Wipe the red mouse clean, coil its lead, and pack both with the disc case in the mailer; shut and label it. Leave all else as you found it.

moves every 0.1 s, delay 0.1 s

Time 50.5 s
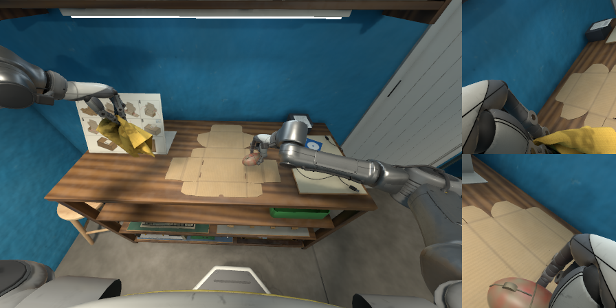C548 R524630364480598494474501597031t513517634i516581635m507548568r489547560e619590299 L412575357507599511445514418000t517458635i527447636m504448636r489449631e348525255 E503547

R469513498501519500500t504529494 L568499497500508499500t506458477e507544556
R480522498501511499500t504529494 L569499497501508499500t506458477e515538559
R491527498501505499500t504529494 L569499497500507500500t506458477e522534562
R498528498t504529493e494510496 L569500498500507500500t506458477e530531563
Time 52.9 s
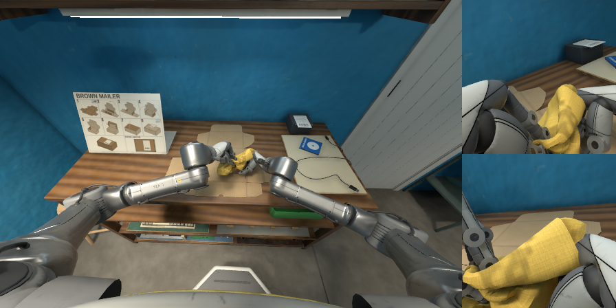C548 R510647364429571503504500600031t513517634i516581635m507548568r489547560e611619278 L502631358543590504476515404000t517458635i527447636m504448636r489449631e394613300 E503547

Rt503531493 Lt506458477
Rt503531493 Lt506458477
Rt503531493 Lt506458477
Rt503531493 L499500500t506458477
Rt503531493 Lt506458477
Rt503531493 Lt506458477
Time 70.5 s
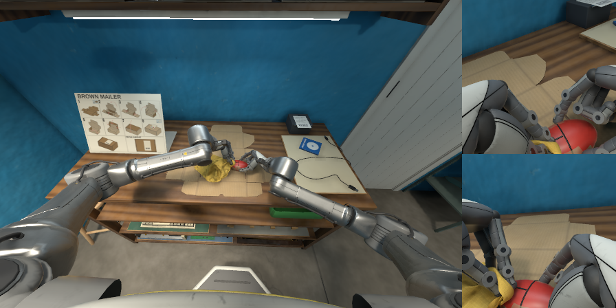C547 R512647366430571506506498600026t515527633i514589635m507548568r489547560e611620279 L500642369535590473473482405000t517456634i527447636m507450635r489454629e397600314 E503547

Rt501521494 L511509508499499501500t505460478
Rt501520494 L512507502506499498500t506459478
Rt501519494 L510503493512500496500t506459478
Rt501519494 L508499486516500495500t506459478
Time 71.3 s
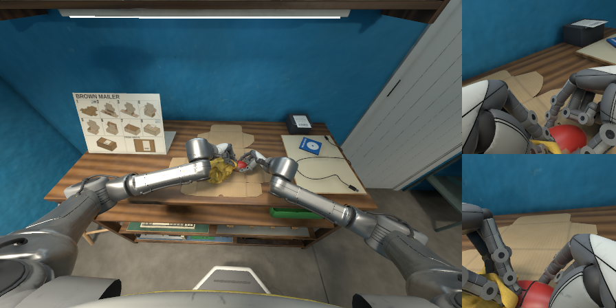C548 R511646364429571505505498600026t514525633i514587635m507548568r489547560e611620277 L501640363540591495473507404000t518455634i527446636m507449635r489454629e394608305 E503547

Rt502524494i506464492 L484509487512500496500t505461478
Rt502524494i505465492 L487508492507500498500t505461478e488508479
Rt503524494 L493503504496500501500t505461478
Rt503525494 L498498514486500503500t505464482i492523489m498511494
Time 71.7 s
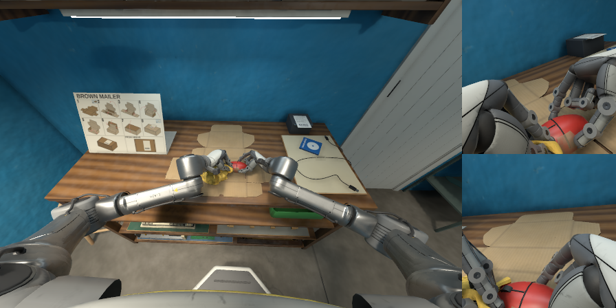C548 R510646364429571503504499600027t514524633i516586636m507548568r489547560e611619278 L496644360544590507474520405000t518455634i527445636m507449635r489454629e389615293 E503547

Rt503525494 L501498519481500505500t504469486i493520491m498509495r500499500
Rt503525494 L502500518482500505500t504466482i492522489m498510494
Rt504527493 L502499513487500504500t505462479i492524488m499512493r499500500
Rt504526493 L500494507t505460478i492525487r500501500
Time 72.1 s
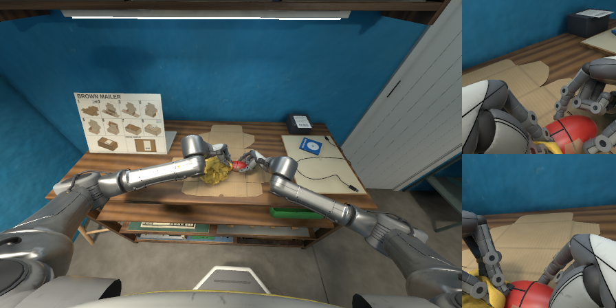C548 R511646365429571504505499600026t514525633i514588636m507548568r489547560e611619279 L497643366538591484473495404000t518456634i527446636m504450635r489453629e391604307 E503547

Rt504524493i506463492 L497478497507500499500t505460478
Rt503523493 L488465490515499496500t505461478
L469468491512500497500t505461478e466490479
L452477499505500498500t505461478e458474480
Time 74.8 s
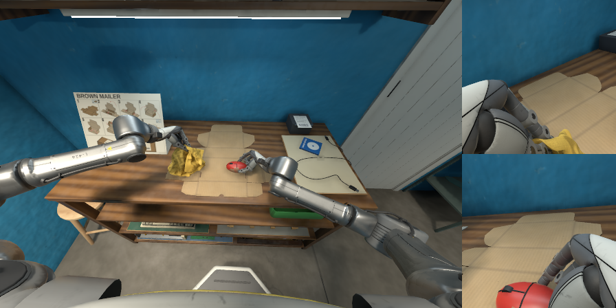C548 R510646364429571503503499600027t514523633i514585636m507548568r489547560e612619278 L453622369541591495473507404000t518454634i527444636m505448636r489452630e359575288 E503547

Rt509526493 L545527495500502500500t502482493
Rt509526493 L545525495t502481492i496518493
Rt509526493 L545516496501501500500t502482492i494514494
Rt509526493 L545508497t502482493
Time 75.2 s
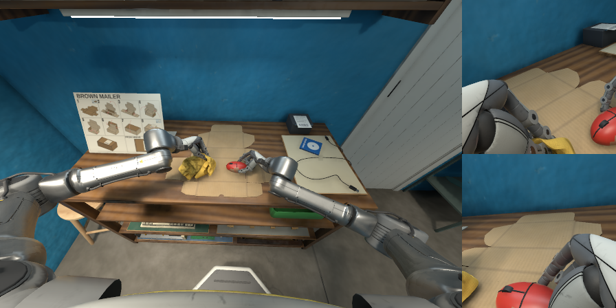C548 R510646364429571503503499600027t514523633i514585636m507548568r489547560e612619278 L472634367541591493470507405000t518454634i529445636m505448636r489452630e370592295 E503547

Rt509526493 L545502498t502482493
Rt510526493 L545500498t502482493
Rt510526493 L535505495502500499500t502482493e527519510
Rt510526493 L523512491506500498500t502482493e516523495
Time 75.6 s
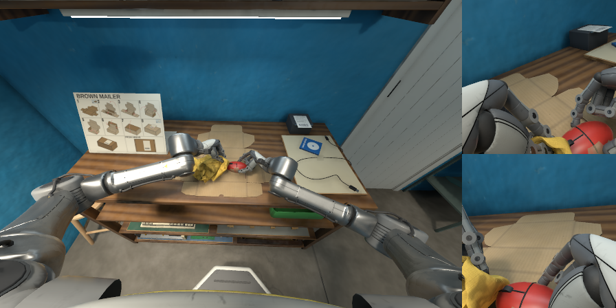C548 R510646364429570503503499600027t514523633i514585636m507548568r489547560e611619278 L491637366541591494470507405000t518454634i529445636m505448636r489452630e385602302 E503547

Rt510526493 L510516487509500497500t502481492i493515494
Rt510526493 L503516485512500496500t502479491m501508496
Rt510526494 L500514486514500495500t503475488i492518492m501509495
Rt510526493 L501513487514500495500t503471486i492520491m500510495r500501500
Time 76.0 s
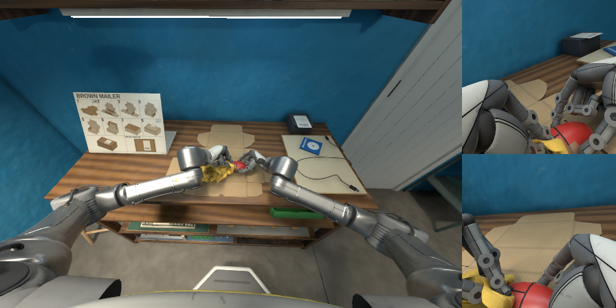C548 R510646364429571503503499600027t514523633i514586636m507548568r489547560e612619278 L497642362544590505470520407000t518454634i528445636m506448636r489452630e389613296 E503547

Rt511527493 L504508491t504467483i491522490m499511494r500502499
Rt511526493 L508501496501500500500t505464480i491524488m498512493
Rt511526493 L510498498499500500500t505462478i491525487m500512493r500502499
Rt511526493 L508501496501500499500t505462478
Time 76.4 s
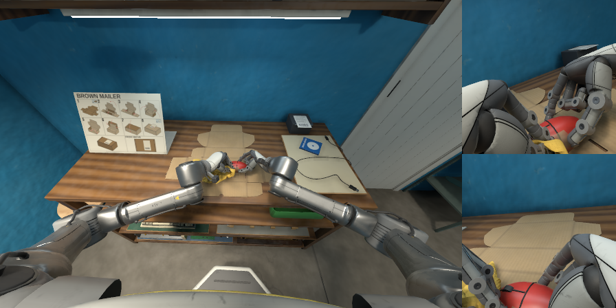C548 R510646364429571503504499600027t514523633i514586636m507548568r489547560e612619279 L499644359547587515471531410000t518454634i527445636m503451635r489454629e390621287 E503547

Rt511526493 L505501497501500499500t505462479
Rt511526493 L503499501499500500500t505462479
Rt511526493 L503494509493500502500t505463479
Rt511526493 L504488516487500504500t505462479e501469541
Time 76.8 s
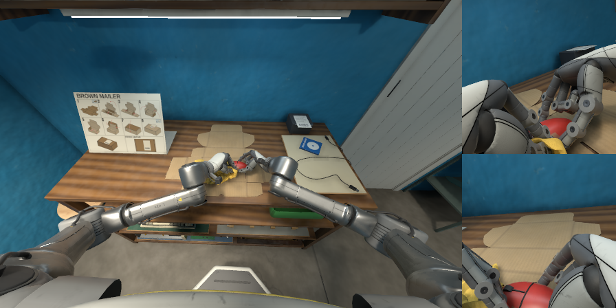C548 R510646364429571504504499600027t514523633i514586636m507548568r489547560e612619279 L501644358547587515472531409000t518454634i527444636m505449635r489454629e392622287 E503547

Rt511527492 L503488521485501505500t505462479
Rt511526493 L498493522484501505500t505463479
Rt511525494 L495497516488500504500t505463479
Rt511527493 Lt505463479
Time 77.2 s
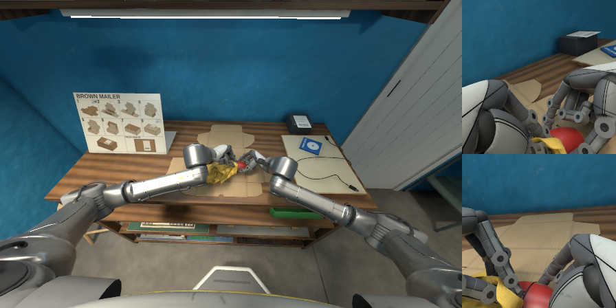C548 R510646364429570504504499600027t514524633i514587636m507548568r489547560e611619278 L501640364542591497470511405000t518454634i527444636m506449635r489454629e393609303 E503547

Rt512526493 L496501505t505463479
Rt512525493 Lt505463479
Rt511524493i505464492 Lt505463479
Rt511524493 L496502505499500500500t505463479
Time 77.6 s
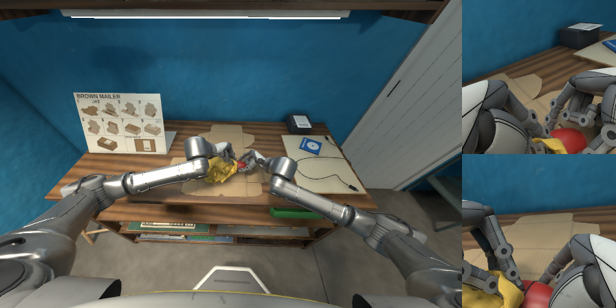C548 R510646365429570504505499600026t515526633i514588636m507548568r489547560e611619278 L501640365540591492470505405000t518454634i527444636m506449635r489454629e393607306 E503547

Rt512525493 L493506512494500502500t505463479
Rt512525493 L490511519489500504500t505463479i491526487
Rt511523493 L491514521486499506500t505462479
Rt511521494i506460492 L496516518486499505500t505462479
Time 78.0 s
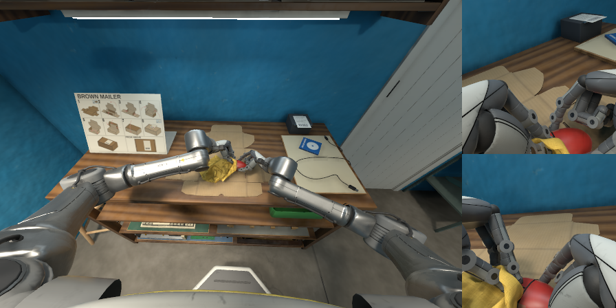C547 R511646365429571505505498600024t515529633i514591635m507548568r489547560e611620279 L499641370537591483470494405000t518454634i527444636m506451634r489454629e394602311 E503547

Rt511520494 L504511512490500503500t505462479
Rt501519494i507458491 L507510508495500502500t505461478
Rt501518494 L510509505500500501500t505461478
Rt501518495 L512508503502500500500t505460478
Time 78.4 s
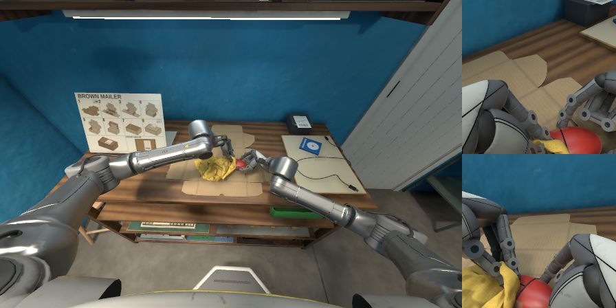C547 R512646366430571506506498600024t515530633i513592635m507548568r489547560e611620279 L500642373534590472470482406000t517456634i527446636m505452634r489454629e398596317 E503547

Rt501518495 L512509503500500500500t505462479i492523488
Rt501518495 Lt505461479
Rt501517495 L509506497504501498500t506459478i492524488e500507496
Rt500515495i506458492 L508501489511501495500t506459478e492515486
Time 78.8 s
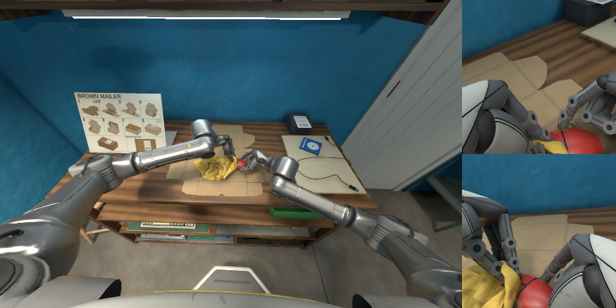C548 R513646366430571507508498600024t515530633i513592635m507548568r489547560e612620278 L501641373533590473471483406000t517457635i526447635m505453634r489454629e400596318 E503547

Rt500516495 L506494484514501494500t506459478
Rt500517495m500500501 L502487481514501494500t506459478
Rt501518495i506461492 L484481486510500496500t506459477
Rt501519495i506464492 L466475493506500497500t505460478
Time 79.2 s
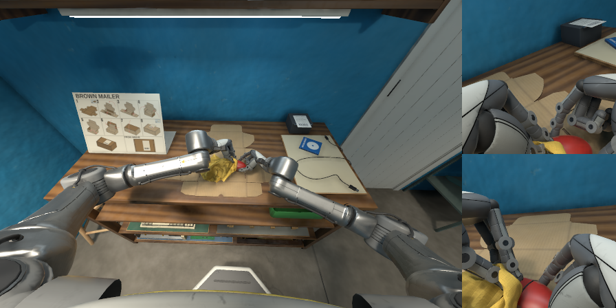C548 R510646364429570505505499600025t515526633i514587636m507548568r489547560e611619277 L500637367539592490470503405000t517456635i526446636m506450635r489454629e394602310 E503547

Rt501520495 L453477500503500498500t505460478
Rt501521495i504466492 L446481504t505460478i492525487e457468482
Rt502521495 L444482506t505460478e458462482
Rt502521495 L443482507t505463481i493523489m500510495r500499500
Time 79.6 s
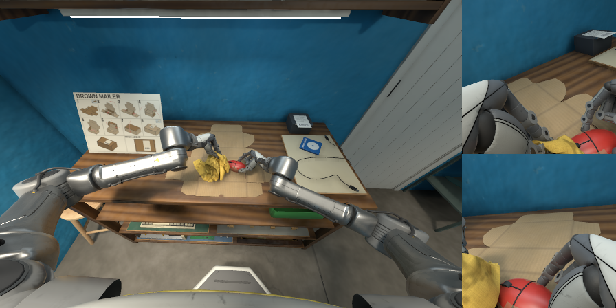C548 R511646364429571503504499600025t514525633i515586636m507548568r489547560e612619278 L481629368541591494470508405000t517456634i526445636m506450635r489454629e378595302 E503547

Rt502521495 L444483507t505465482
Rt502521495 L444483507t505464481
Rt503521495i505468493 L444483507t505460478i492526487m502510494r500499500
Rt503521495 L448484506t505464481i493524489m502508495r500498501
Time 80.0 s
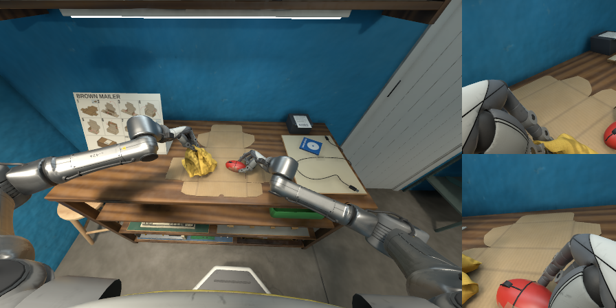C548 R511646364429571503503499600026t514525633i515586636m507548568r489547560e612618278 L457621371541591494470507405000t517456634i526445636m503451634r489455628e362578293 E503547

L468489503t505460478i492525487m502510494r500499501
L489496501t505460478
Lt505460478
Lt504467484i493522490m500509495r500499500
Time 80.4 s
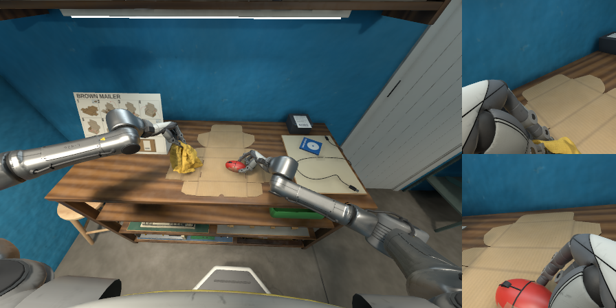C548 R511646364429571503504500600025t514525633i516586636m507548568r489547560e612618278 L446618373541591494470507405000t518455634i527445636m505449635r489454629e356568287 E503547

Lt503475489i494518492m501507496r500498501
Lt502481492i495514494m501505497
Lt502481492r500498501
L501500499t502480492
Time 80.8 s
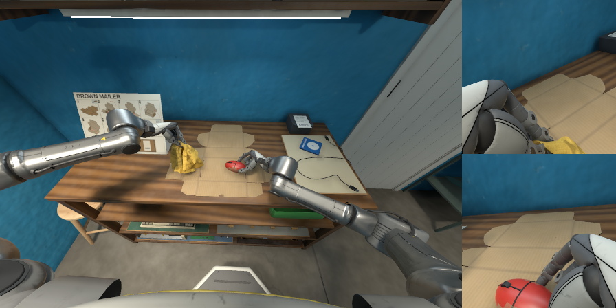C548 R511646364429571503504500600025t514525633i517585636m507548568r489547560e612618278 L446618373541591494470507405000t518455634i526444636m506449635r489452630e356568287 E503547

Lt502481493i496516494
Rt505521495 L501500499t502481492
Rt505521495i502468493 Lt502481492
Rt506521495 Lt502481492
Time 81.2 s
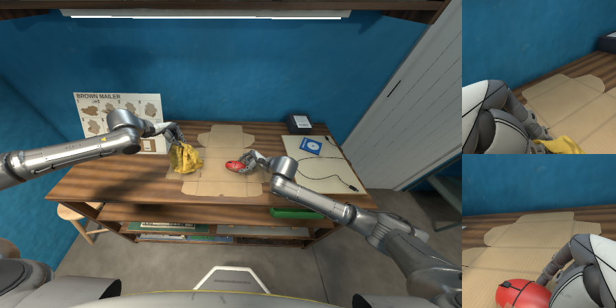C548 R511646364429571503504500600025t514525633i517585636m507548568r489547560e612618278 L446618373541591494470507405000t518455634i525443636m506449635r489451630e356568287 E503547

Rt506522495 Lt502481492
Rt506522495i504469493 Lt502481492
Rt506522495 Lt502481492
Rt506522495 Lt502481492
Rt507522495 Lt502481492
Rt507522495 Lt502481492
Rt507522495 L502500500t502481492
Rt507522495 L519508501499503500500t502481492
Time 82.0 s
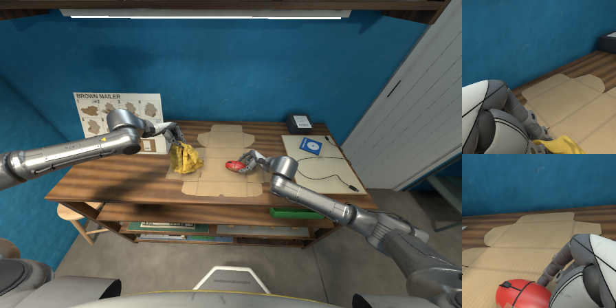C548 R510646364429571503503499600025t514525633i515585636m507548568r489547560e612618278 L446618373541591494470507405000t518455634i525444636m506449635r489451630e356568287 E503547

Rt507522495 L541518503499508501500t502481492
Rt507523494 L554524504499510501500t502480492e530527535
Rt507522495 L556525504499510501500t502477491i496518493m500507497e534525536
Rt508522495 L555522501499508501500t503473488i495520491m500508496r500501499
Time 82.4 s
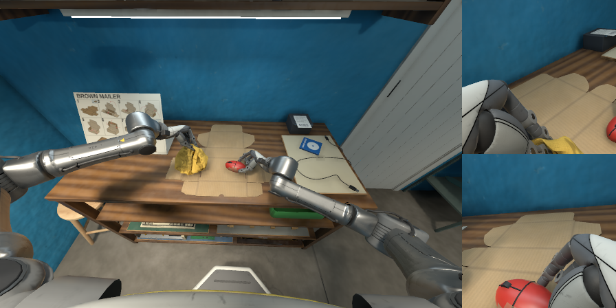C548 R510646364429571503503499600025t514525633i515585636m507548568r489547560e612618278 L460625374540591489461505408000t518455634i525444636m506449635r489451630e364576296 E503547

Rt508522495i503469493 L553518499499507501500t504469485i493521490m500509495r500502499
Rt508522494 L552513495t504466482i491520490m499510494
Rt508522494 L550508492t505463480i491524488m498512493
Rt509522494i504470493 L546506488503499500500t505461478i491525487m497513493r500501499
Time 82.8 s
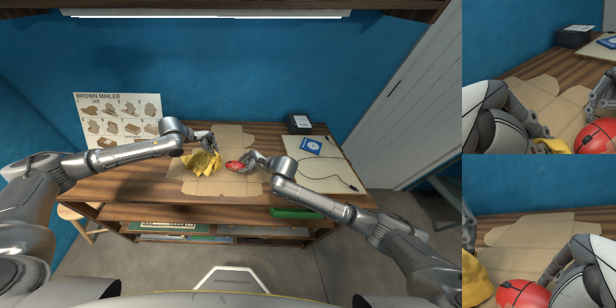C548 R510646364429570503503499600025t514524633i514585636m507548568r489547560e612618278 L483633373537591483452503412000t518455634i527445636m508448635r489452629e379586308 E503547

Rt509522494 L539506486506497501500t505463479r500501500
Rt509522494 L525508482513494503500t505463480i491525488m498513493
Rt509522495 L512510479520490505500t505462479i491526487
Rt509522495 L505511476524488505500t505462478
